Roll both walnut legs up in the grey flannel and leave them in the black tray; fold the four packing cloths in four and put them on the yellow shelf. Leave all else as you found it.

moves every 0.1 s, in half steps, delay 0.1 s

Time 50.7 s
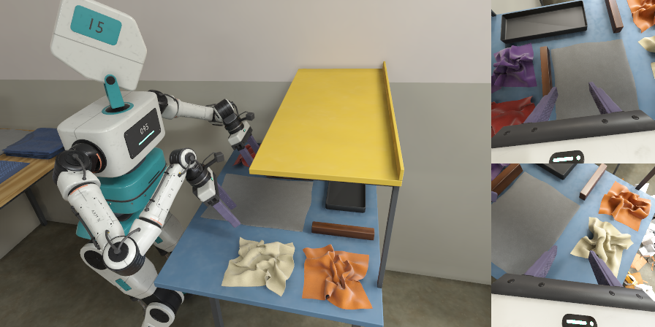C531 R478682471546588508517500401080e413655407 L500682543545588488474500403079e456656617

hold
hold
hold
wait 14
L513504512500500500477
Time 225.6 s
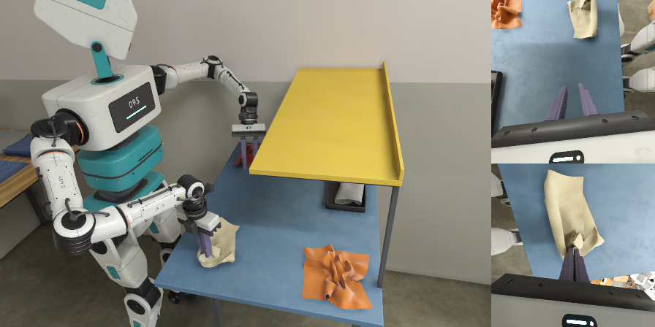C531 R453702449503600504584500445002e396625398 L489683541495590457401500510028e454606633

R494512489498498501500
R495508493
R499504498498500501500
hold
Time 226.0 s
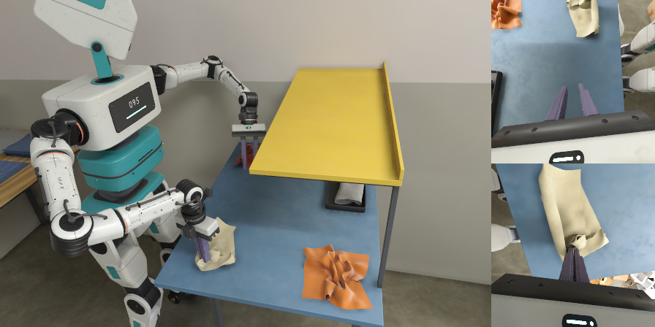C531 R452705447502600503584500446002e394625397 L489683541495590456401499510028e454606633

R500500500
hold
hold
R500500500500500500528
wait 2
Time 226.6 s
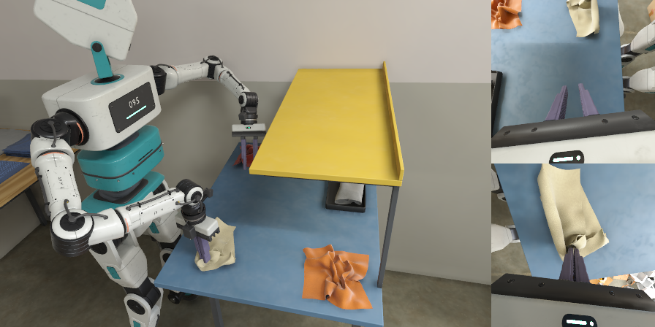C531 R452705447502600503584500445002e395625397 L489683541495590456401499510028e454606633

hold
hold
hold
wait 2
R500490500502500499500 L495500491
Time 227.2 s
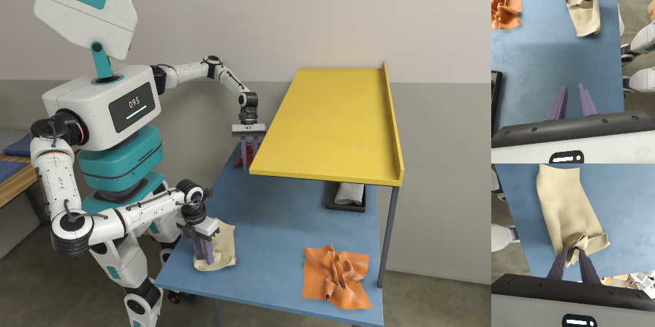C531 R452705447502600503584500445030e395625397 L489683541495590457401499510028e454606633

R500478500504500499500 L492498482504502499500
R499466498507500495500 L488496472506504498500
R499460496507500495500 L486494465508506497500
R501456496509500495500 L482494460509508497500
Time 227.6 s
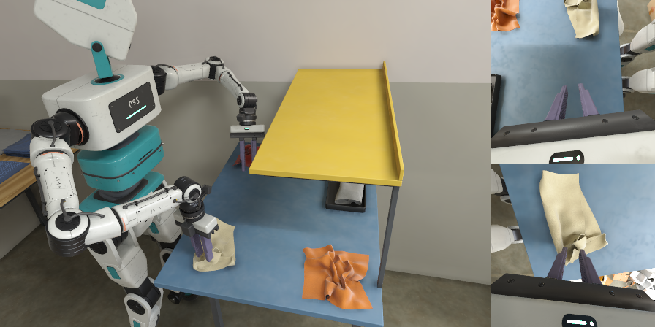C531 R452701447504600505584500445030e393624395 L488683538495591458401500512028e456607631

R501456497509500495506 L482494455510508499508
R501460497511498494500 L483494453510508499500
R501464497514494493500 L485494452508506497500
R501466497516492492500 L485496452506506498500
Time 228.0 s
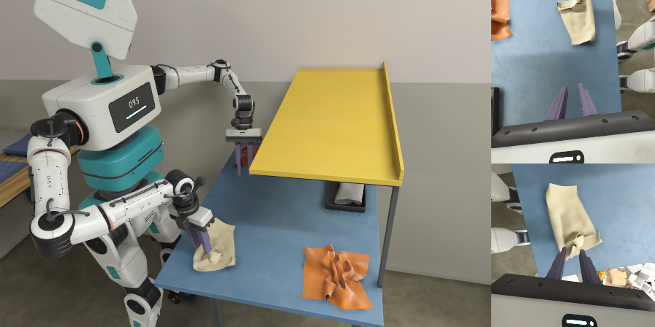C531 R452691446508599512584500446036e388620392 L484681528494594466402500518028e464609622

R501468497516492492500 L485494452504506501500
R503468497518492490500 L487494451504506501500
R502470495518490490500 L487494451504506499500e529498450
R502476495514490493500 L487494456504506499500
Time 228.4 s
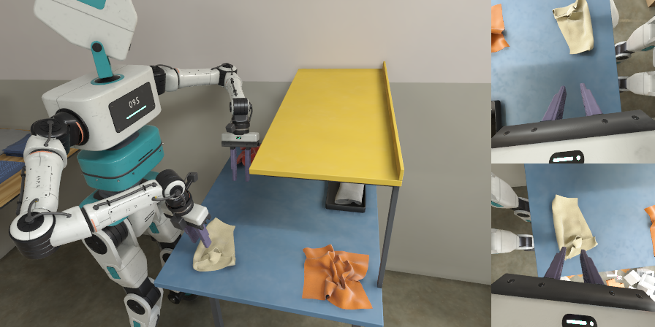C531 R453685446512596523587501450036e380617389 L481680519493595469402500521036e471610612

R503480497513492493500 L491496461504504499500
R501486497511494494500 L494498470502504499500
R501492497507496495500 L495498480
R502498499504498499500 L497498491
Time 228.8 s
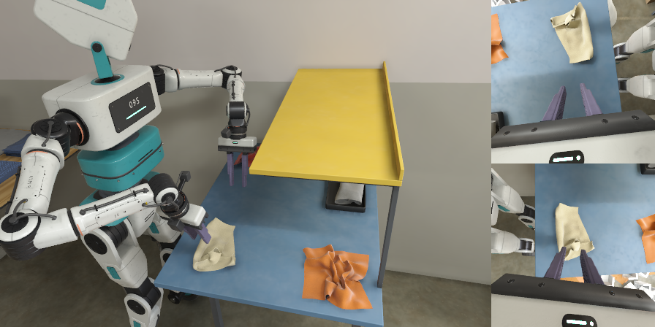C531 R453679445517592535590500457036e375616387 L479679509493596473403500526036e476610602

hold
R500500500
hold
R500500500500500500496 L499500498502500499494
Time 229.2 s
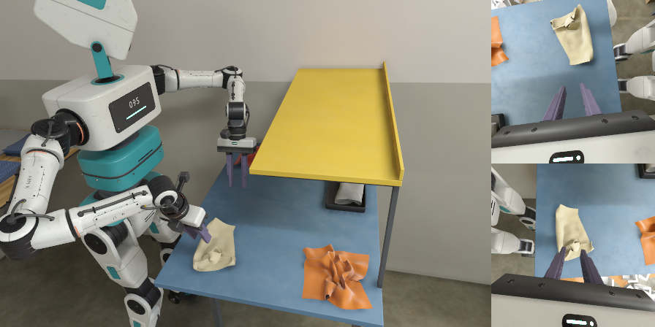C531 R453679445517591537591500458036e374616387 L478679508493596472403500526036e476610601

R509502501498496501500 L495504493
R518504502494490502500e532498506 L492508484504500499500
R529508503492484501500 L487514475506500498500
R535512503490480501500 L485518469508500497500
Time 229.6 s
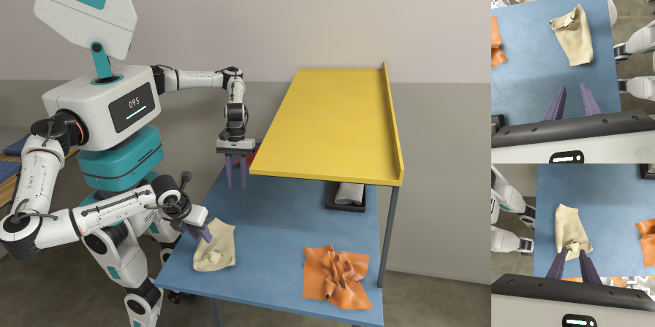C531 R455679445515592536592500461032e377616388 L477680506493596474403500526033e477611599

R537516502488478502500 L482522468510500499500
R540516501485476501500 L482524468510500499500
R539518501485476501500 L482524468509500497500
R532518501486476503500 L483524470509500497500
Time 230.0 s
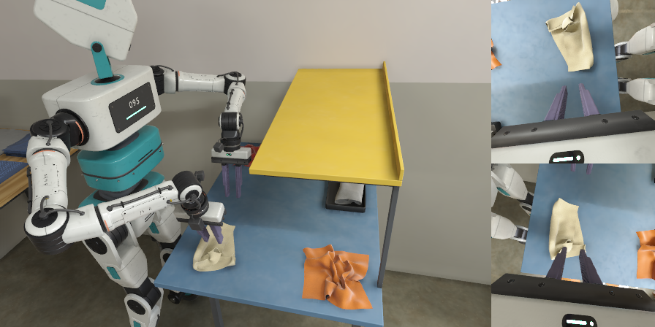C531 R463683445508595530597499477032e390617392 L474685499495598481403500526030e480613587

R528520501486476503500 L484526474509502497500
R525522500485476501500 L486526477509502497500
R521522499485476501500 L489526481509500497500
R517522500487478500500 L492526482510500499500
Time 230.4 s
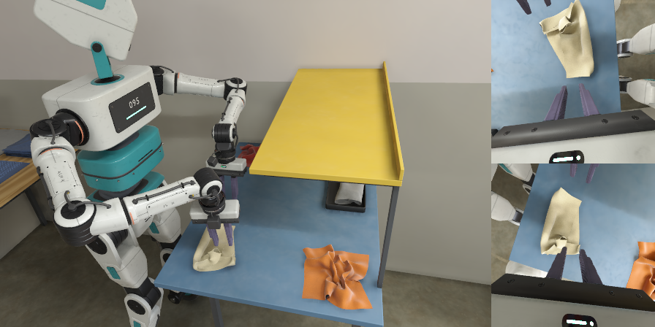C531 R470687446502598521600499495032e401618398 L470690493497599488404500527030e480615576

R513524500489484500500 L493526486508500499500
R509524501491490499500 L493526487506500498500e497502467
R507526502494496500500 L493528487505500496500e496504472
R507528502496498499500 L496528489
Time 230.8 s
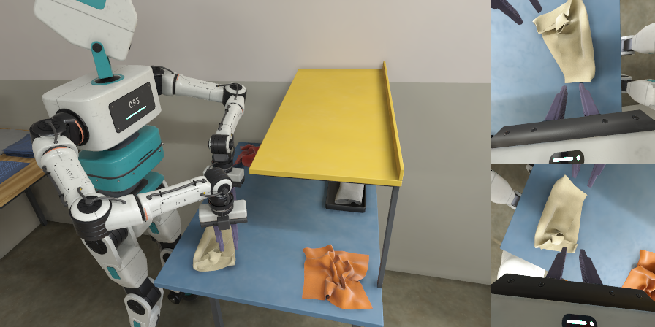C531 R472691446499599513600500508032e407619402 L469695490498600494404499527030e480617567

R505530502496498499500 L495530491504500499500
R503530501496498499500 L495528493504500499500
R504530499496498499500 L496528495504500499500
R504526501496498499500 L499524496504500499500
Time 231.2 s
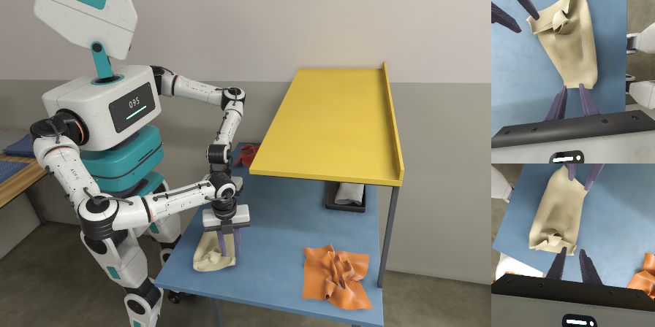C531 R474699446499600509599500510032e409621405 L468702488500600498404500527030e478619562

R501520502497498499500 L499518498
R499514498 L499512498502500499500
R499508498 L500508500
hold
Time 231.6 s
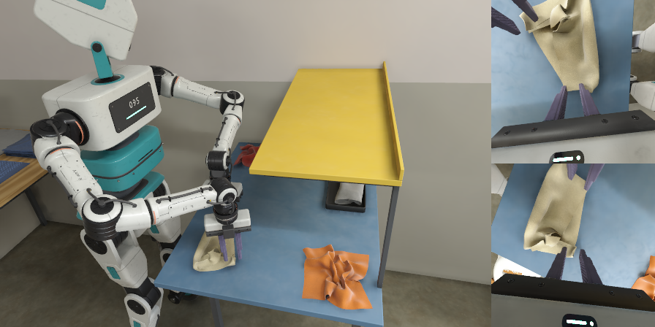C531 R474703446499600507599500511032e409623406 L467706488500600500404500527030e477622560

hold
hold
R500498500500500500468
hold
R500500500
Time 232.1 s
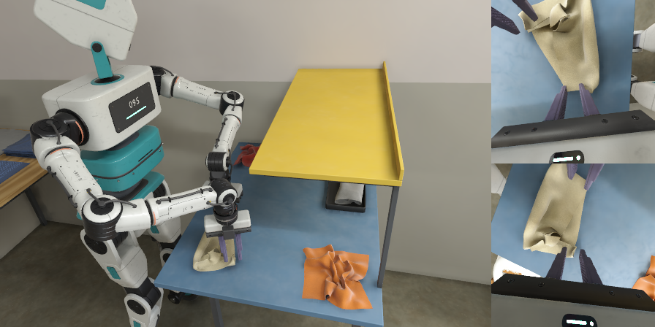C531 R474703446499600507599500511032e409623406 L467707488500600500404500527030e477622560

hold
hold
hold
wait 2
L500504500
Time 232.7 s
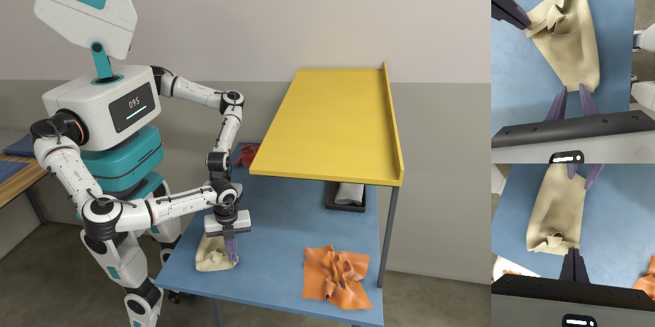C531 R474703446499600507599500511002e409623406 L467707488500600500404500527030e477622560

L499512498
L499516498
L500516500
L500516500
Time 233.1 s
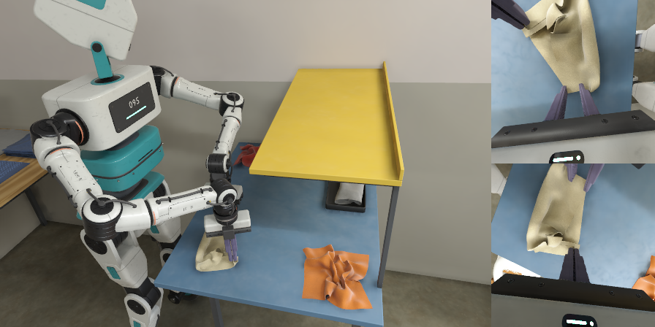C531 R474703446499600507599500511002e409623406 L467709487500600500404500527030e477623559

L500514500
L500512500
L501510502
L499508503
hold
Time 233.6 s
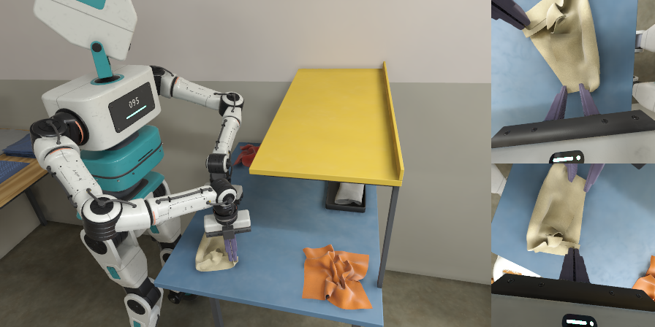C531 R474704446499600507599500511002e409623406 L467709487500600500404500527030e477623559

L501508502500500500495
hold
hold
hold
L499508503
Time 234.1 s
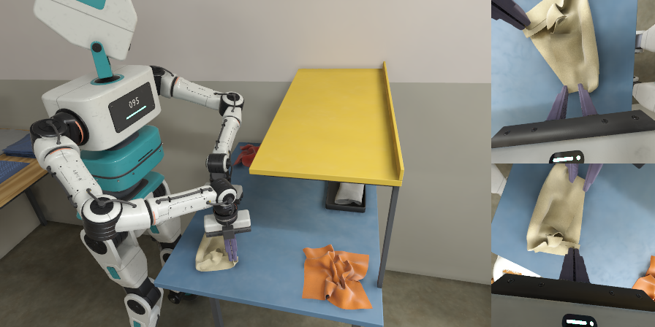C531 R474703446499600507599500511002e409623406 L467709487501600499404501527026e477623560

hold
L499510503503500501495
hold
L499508503
hold
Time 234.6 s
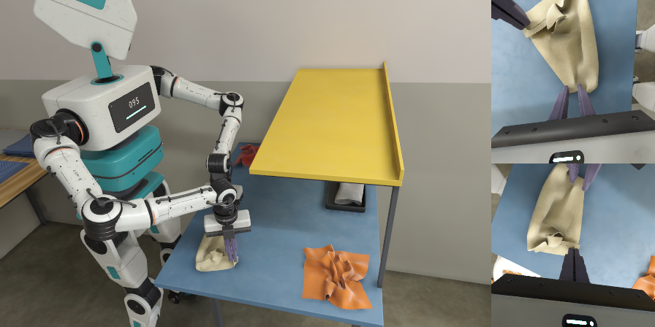C531 R474703446499600507599500511002e409623406 L467709487500600500404500527021e477623559

L499508503500500500495
hold
L499510503
hold
L499508503503500501495
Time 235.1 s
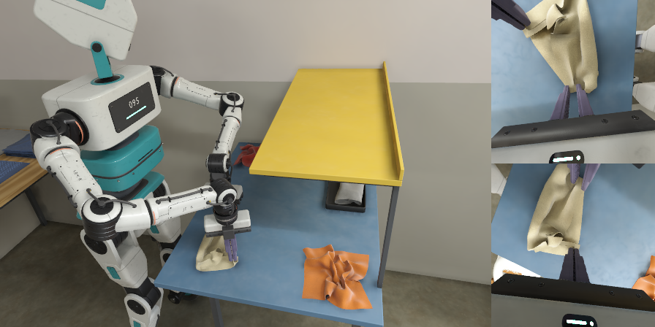C531 R474703446499600507599500511002e409623406 L467709487501600499404501527017e477623560

hold
hold
hold
L499510503500500500493
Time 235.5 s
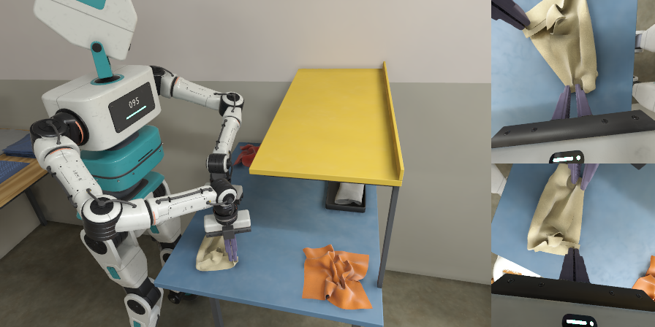C531 R474703446499600507599500511002e409623406 L467709487500600500404500527013e477623559

L499508503500500500493
L499508503503500501495
L499510503503500501495
L499510503500500500495
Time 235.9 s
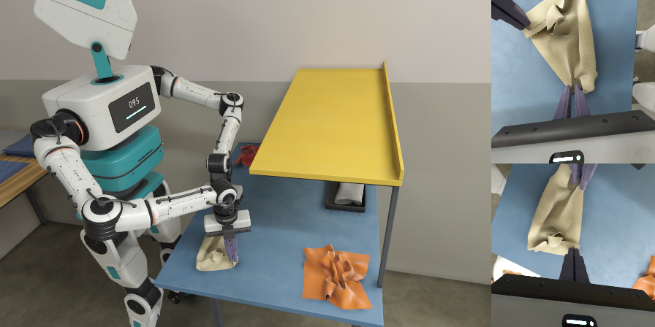C531 R474703446499600507599500511002e409623406 L467709487500600500404500527010e477623559

hold
hold
L499508503503500501500
hold
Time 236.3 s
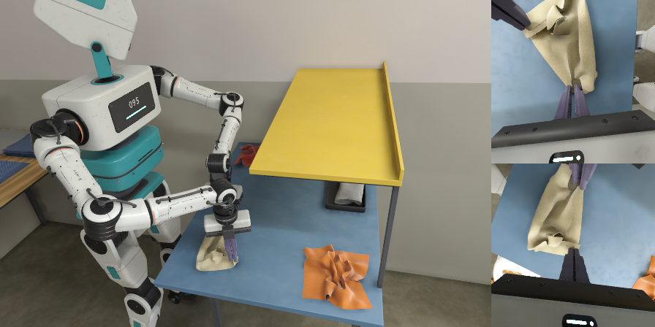C531 R474703446499600507599500511002e409623406 L467709487501600499404501527008e477623560

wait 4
L499506503
R500500500 L499504503
R500498500 L499502503
L499498503
R500498500 L499494503
R500496500499502498500 L501490502500496500500
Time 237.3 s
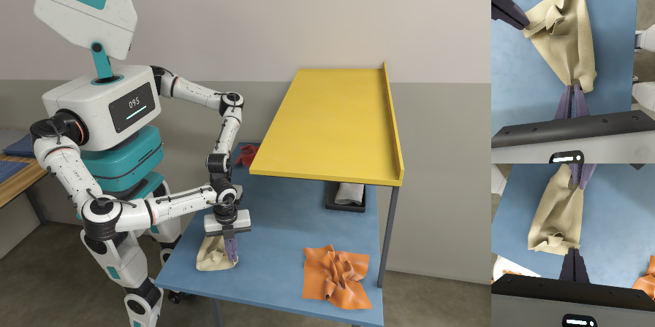C531 R474703446499600507599500511002e409623406 L467708487500600500404500527008e477623559

R500492500 L502484499499492498500
R498486501497502497500 L501474502499484496500
R492478503496504495500e493484487 L502466506496476495500
R487470505498506494500 L501458510496472495500
